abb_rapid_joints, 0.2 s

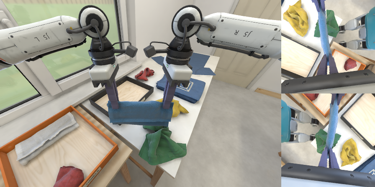R joints 107 30 -90 97 -68 96 -21, 422 -98 240, -9 4 -99, 100 0 -9, 7. L joints 102 30 -84 97 -72 100 -19, 422 97 239, -10 -5 -99, -100 0 10, 8. Torso joints 293. Base. Head 0 41. Camera 154 0 529, 75 0 -66, 0 -100 0
T_ROB_R: MoveAbsJ [107.0,29.6,-90.1,96.9,-68.3,96.2,-21.0], vmax, fine, tool0;
T_ROB_R: g_MoveTo 7.0;
T_ROB_L: MoveAbsJ [101.9,29.6,-83.7,96.9,-71.8,100.0,-19.4], vmax, fine, tool0;
T_ROB_L: g_MoveTo 7.8;
Set_torso [292.6];
Set_base [0.0,0.0,0.0];
Set_head [0.1,41.2];

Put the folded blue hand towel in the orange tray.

T_ROB_R: MoveAbsJ [107.0,29.7,-90.0,97.0,-68.3,96.2,-21.2], vmax, fine, tool0;
T_ROB_R: g_MoveTo 4.0;
T_ROB_L: MoveAbsJ [102.9,29.8,-84.8,97.0,-71.1,99.4,-19.6], vmax, fine, tool0;
T_ROB_L: g_MoveTo 6.7;
Set_base [0.0,0.0,6.9];
